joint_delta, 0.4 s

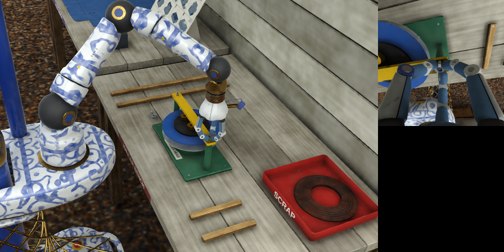R joints -27 42 -63 97 41 67 82, 515 -129 160, 0 0 -100, -64 -77 0, 13, tips 0 -16 146, 11 4 145, -11 11 144. Torso joints 494. Base. Camera -40 -1127 1063, 34 72 -61, 92 -39 6

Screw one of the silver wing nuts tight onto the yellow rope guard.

R495498499502495496493505t500497500i501501500m497501500 B500500500
